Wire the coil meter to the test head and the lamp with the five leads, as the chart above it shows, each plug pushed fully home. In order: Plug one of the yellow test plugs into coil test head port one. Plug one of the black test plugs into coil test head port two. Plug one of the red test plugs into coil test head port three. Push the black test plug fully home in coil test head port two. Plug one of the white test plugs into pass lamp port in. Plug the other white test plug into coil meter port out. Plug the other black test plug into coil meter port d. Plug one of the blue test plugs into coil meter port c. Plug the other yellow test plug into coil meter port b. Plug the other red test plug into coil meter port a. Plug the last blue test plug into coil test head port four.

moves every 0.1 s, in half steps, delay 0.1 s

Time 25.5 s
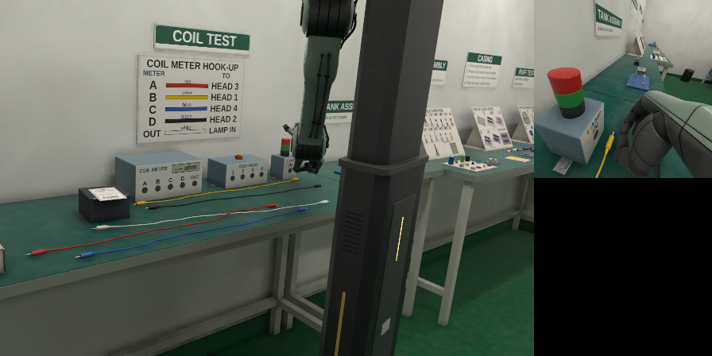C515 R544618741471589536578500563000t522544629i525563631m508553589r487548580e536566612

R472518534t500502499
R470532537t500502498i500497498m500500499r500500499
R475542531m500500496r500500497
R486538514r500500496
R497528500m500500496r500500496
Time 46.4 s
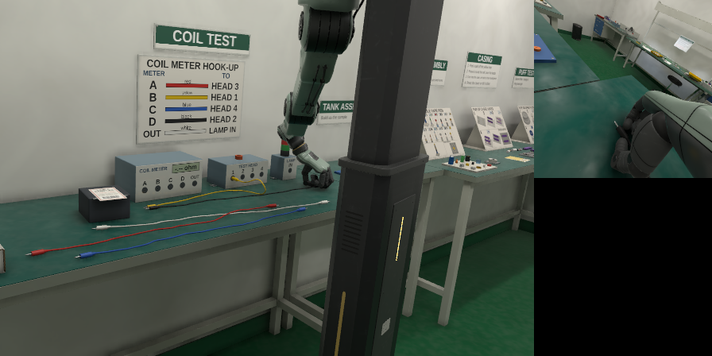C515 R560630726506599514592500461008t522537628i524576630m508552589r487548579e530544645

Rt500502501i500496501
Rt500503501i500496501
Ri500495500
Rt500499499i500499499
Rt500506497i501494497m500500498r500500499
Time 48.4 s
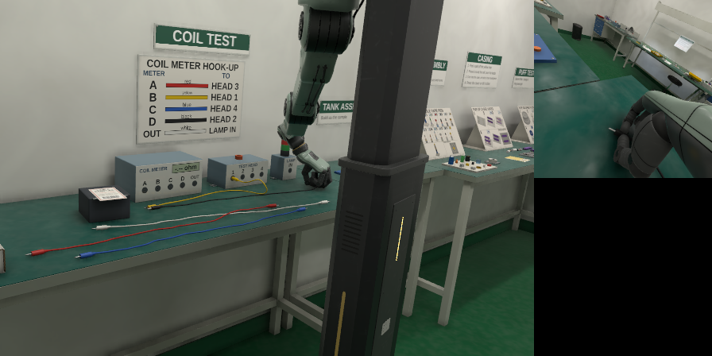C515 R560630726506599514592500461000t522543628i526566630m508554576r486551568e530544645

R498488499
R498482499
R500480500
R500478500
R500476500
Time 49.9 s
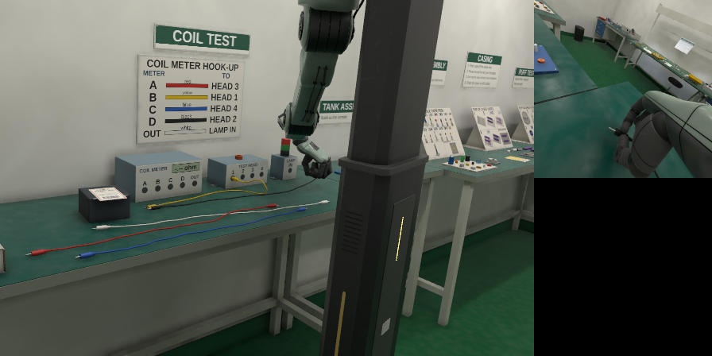C515 R559620725504599515593501463000t522543628i526566630m508554576r486551567e530551640

R460488470501478508500
R454496465501474508500
R449496459500468510500t505515492
R442496454498466512500
R440496454499464514500
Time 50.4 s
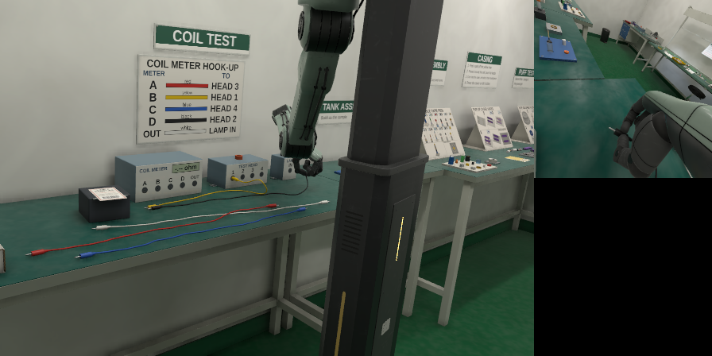C515 R546617715493599515599509487000t523543628i526566630m508554576r486551567e528567623

R440498454497464513500
R440498454497464513500
R438496455497464513500
R438496455494464513500
R438496455493464512500
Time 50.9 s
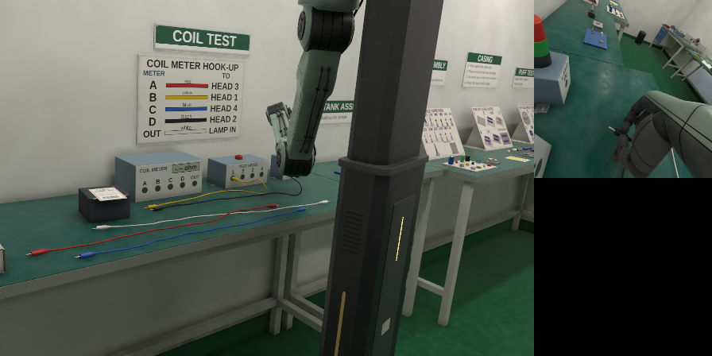C515 R529615702477597508596521521000t523543628i526566630m508554576r486551567e527577607

R440496457493464512500
R440498457493466512500
R439500458493466512500
R442504464491466511500
R447516473492472509500
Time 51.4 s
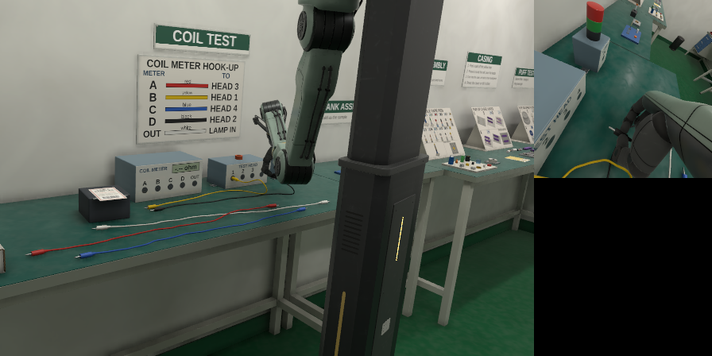C515 R512615690467594492581532549000t523543628i526566630m508554576r486551567e526581597

R456524485494480508500
R473526496496488505500
R486522504
R493516505
R496508505
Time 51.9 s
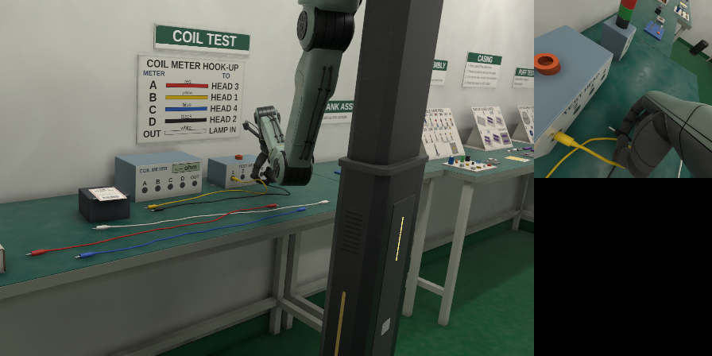C515 R503621687465592484573537558000t524543628i526566630m508554576r486551567e525581595

R499504502
hold
hold
hold
R487498513500498500500
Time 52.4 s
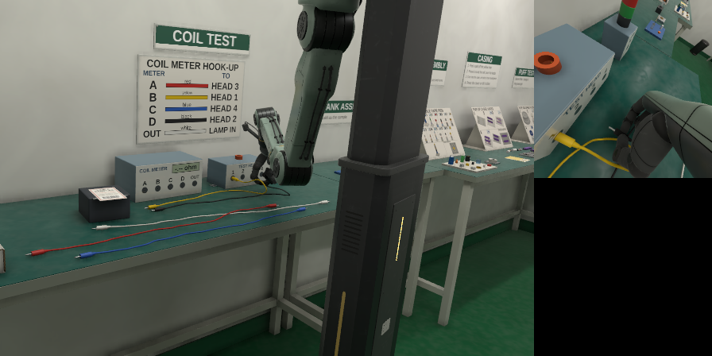C515 R503621688465592485573537558000t524543628i526566630m508554576r486551567e525581595

R475498528502496501500
R467498540503496503500
R467498540503496503500
R471498533502496501500
R478498524
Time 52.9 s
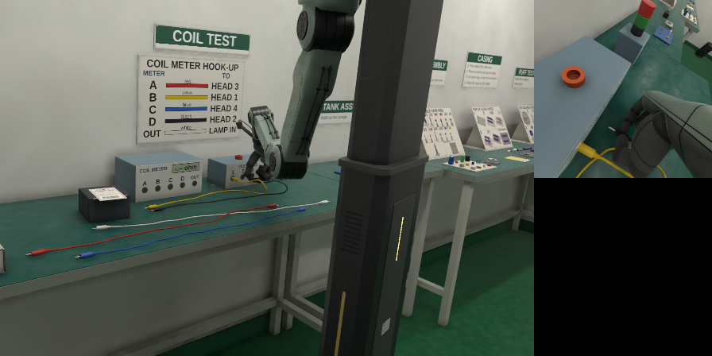C515 R495621696464592484570538561000t524543628i526566630m508554576r486551567e522578602

R486498517
R490498512
R491500508
R493500505
R495498506
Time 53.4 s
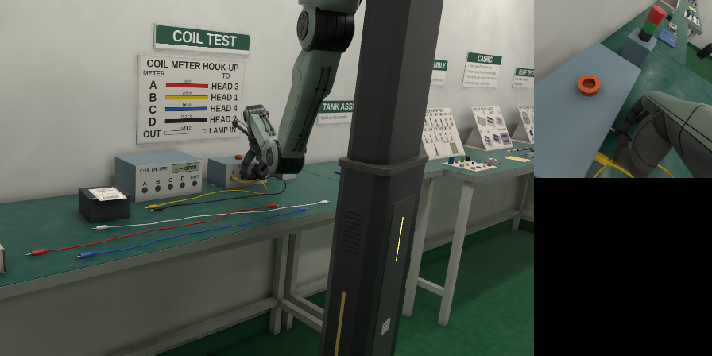C515 R492621700464592484570538561000t524543628i526566630m508554576r486551567e519576607

R495498506
R492498507
R492498507
R492498507
R491498508
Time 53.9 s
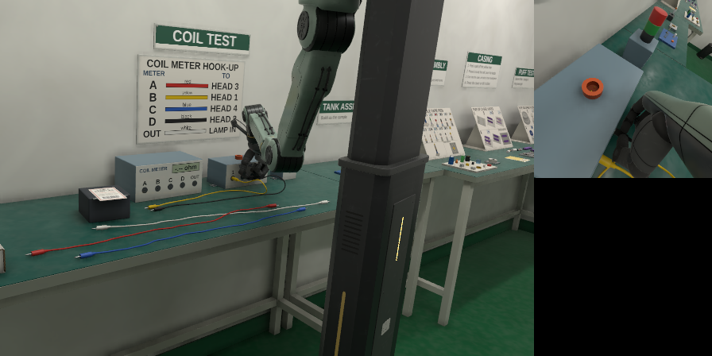C515 R491621701464592484570538561000t523543628i526566630m508554576r486551567e519575608

R490498510
R491498508
R488496508
R487496510
R486494512
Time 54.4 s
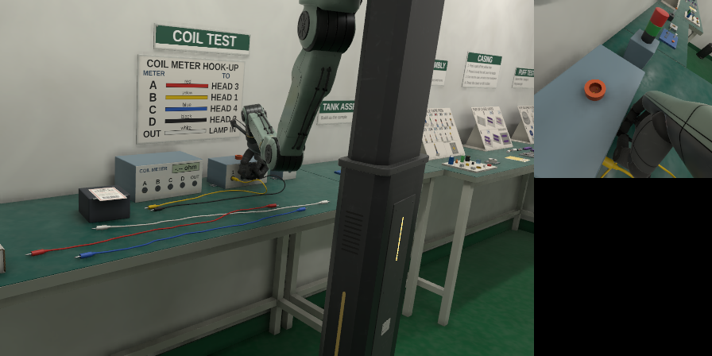C515 R490621702464592484570538561000t523543628i525566631m508554576r486551567e518574609

R484494510
R483496512t502515492i503485490
R483496512
R484498513
R486500514
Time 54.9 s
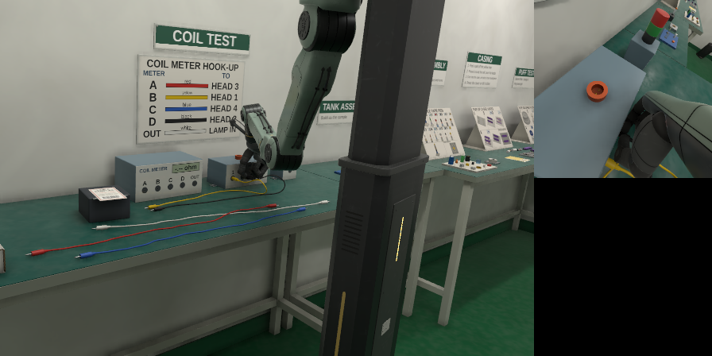C515 R489621702464592484570538561000t521544627i524567631m508554576r486551567e518574610

hold
R490498510
R492498504
R496500499
R501500496
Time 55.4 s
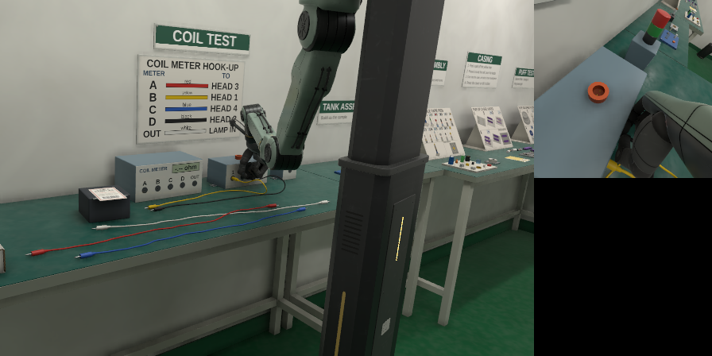C515 R489621703464592485570538561000t520544627i525567631m508554576r486551567e518574610

R502500494500498500500
R502500494
hold
hold
R497500500
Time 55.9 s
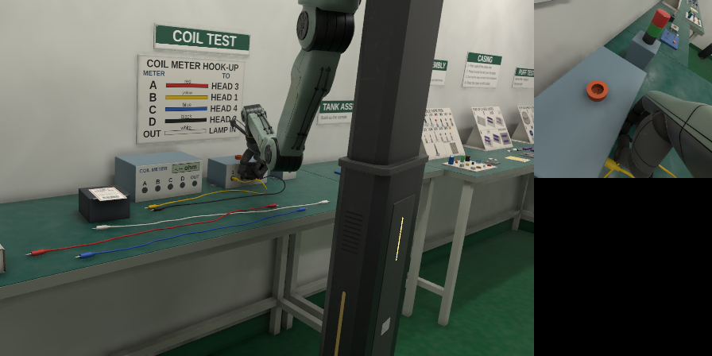C515 R490621703464592485569538562000t522543628i525567631m508554576r486551567e518575609

R495500503t501511494i502488493
Rt501504498i501496498
R499500502t501500500i500501500
Rt501499500
R501498498t501499500
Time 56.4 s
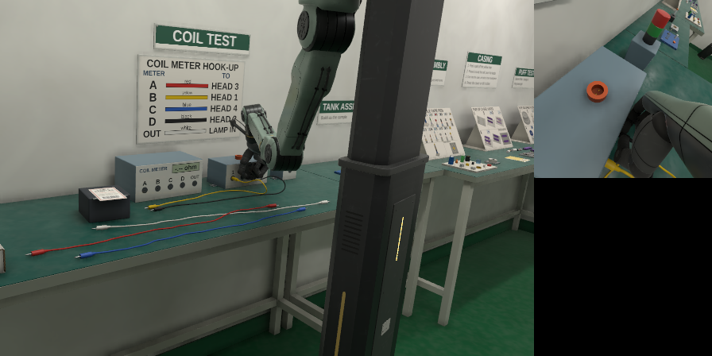C515 R490621703464592485569538561000t521543628i524568631m508554576r486551567e518574609

R508480493t500498500i500501500
R517464485501496498500
R521460468508488493500t500495500i499504499m500500501r500500501
R520468449512480489500t500493501i499508499m500499506r500498506
R512482440513474487500t500495501i499507500m500500507r500499506
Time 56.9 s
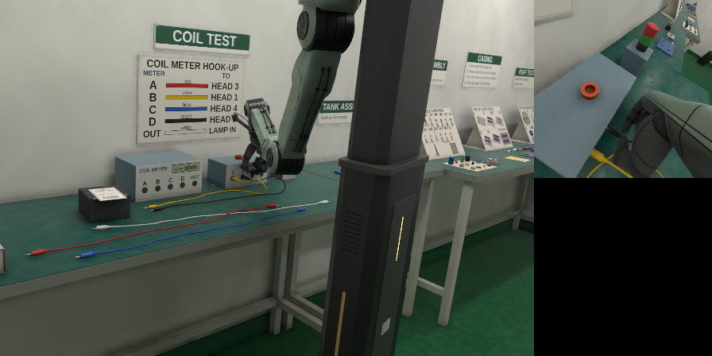C515 R493614698468594486567533567005t522539628i524571630m508553577r486551568e519576606

R508494439514472488500t500499501m500500507r500499507
R506502441516474490500m500500507r500499506
R505502440518474491500m500499506r500499505
R505502440518472491500t501500500r500499503
R505502443516472493500
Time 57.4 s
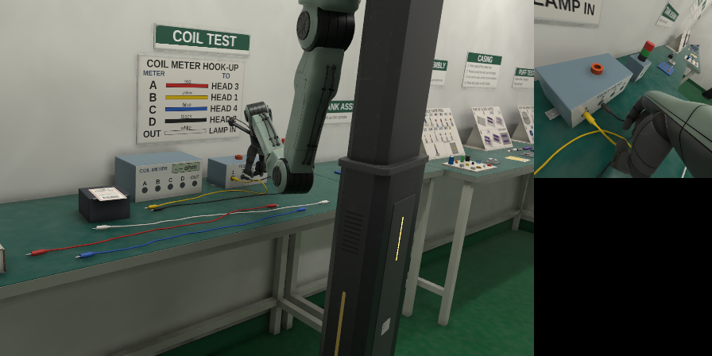C515 R496612682480598495550514586009t522536629i523577631m508552589r487549579e525584585

R506502448515476494500
R505500458514482496500
R502500468510486498500
R502502478507490498500
R502502488
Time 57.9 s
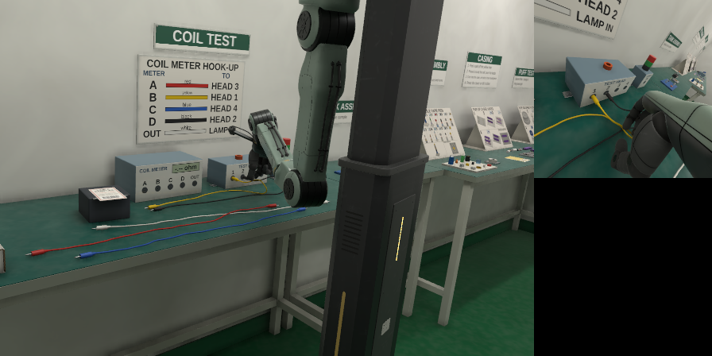C515 R497612671485599504533501594009t522536629i523577631m508552589r487548579e532587566

R500500497500498500500
R500500500
hold
hold
hold
R500496500
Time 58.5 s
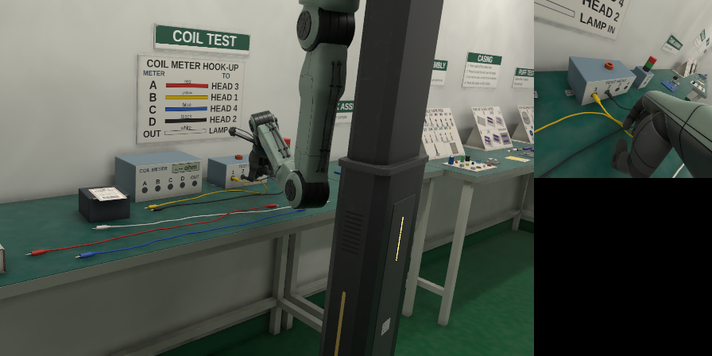C515 R498612670485599505532500595009t522536629i523577631m508552589r487548579e533587563

R500486500e500486500
R499472502e500470500
R500460500e500460500
R500450500e499458502
R500448500e499458504
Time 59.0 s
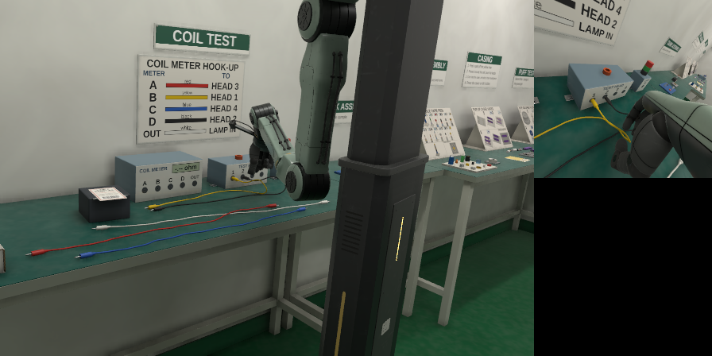C515 R498605670485599505532500595009t522536629i523577631m508552589r487548579e533582564

R500454500e499460502
R500460500e500460500
R500462500e501460498
R500460500e500460500
R500462500e501460498
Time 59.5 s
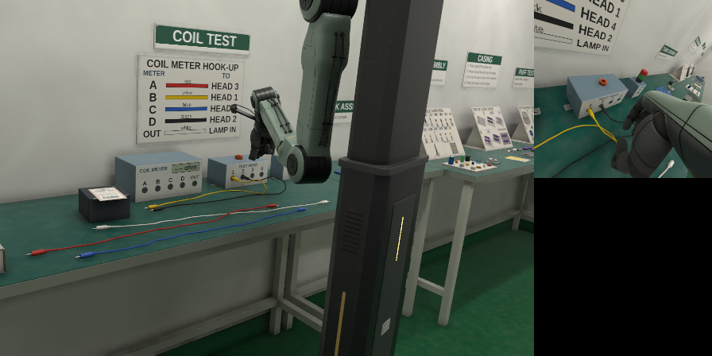C515 R498593670485599505532500595009t522536629i523577631m508552589r487548579e533571564

R500462500e501460498
R500460500e501460498
R500464500e501460498
R500476500e502464494
hold
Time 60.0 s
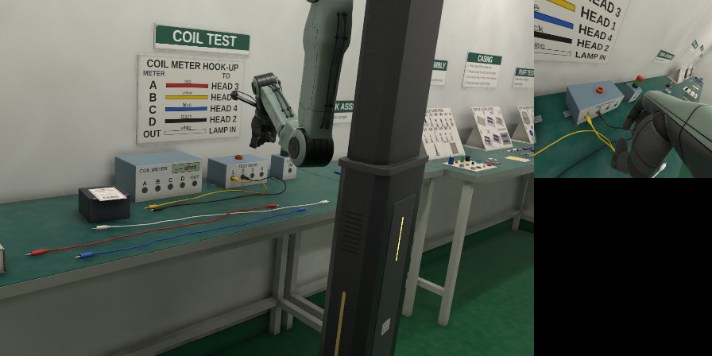C515 R498583670485599505532500595009t522536629i523577631m508552589r487548579e533560564

hold
hold
hold
R498498499500502500500t500499500
R502504494496508502500t500496500i500504500
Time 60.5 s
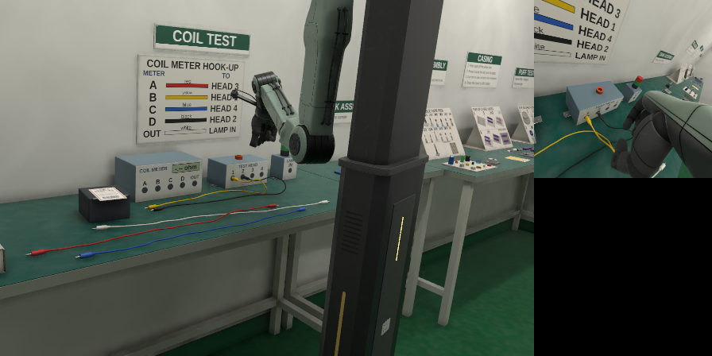C515 R498582670485599505532500595010t522536629i523577631m508552589r487548579e533557563

R507512488492516504500t500492501i499507500
R511520483491524505500i499507500
R512524479488530506500t500496500
R513526474488534506500
R513526474491536505500
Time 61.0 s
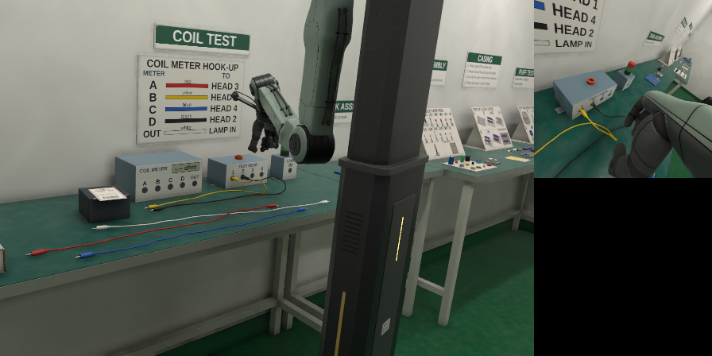C515 R500587665481598500551509586021t522528629i522585631m508552589r487548579e533557563

R514528473491536505500
R514528473493536505500
R514528473496536502500
R514530473497538500500
R513530472499538502500
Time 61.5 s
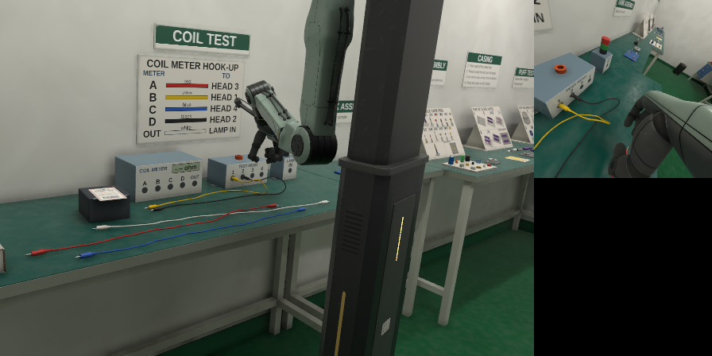C515 R504595658478597502577516562021t522528629i522585631m508552589r487548579e534557561

R513528472500536500500
R513528472500536497500
R513530474501536496500
R513530474501536496500
R513528474499538494500
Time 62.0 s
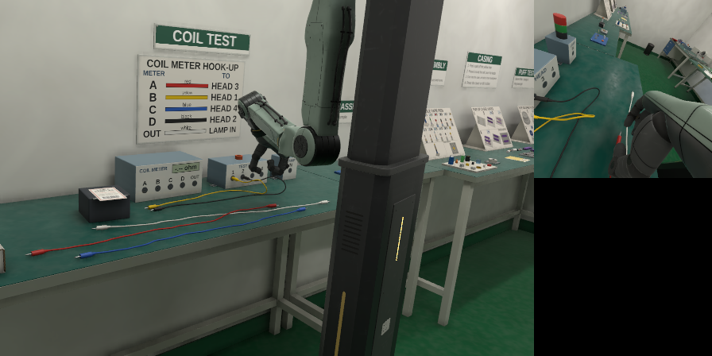C515 R507603651481598511594515532021t522528629i522585631m508552589r487548579e535557559

R511528473501538493500
R511528473501536493500
R511528473499534492500
R512530476499534492500
R509532482499528492500
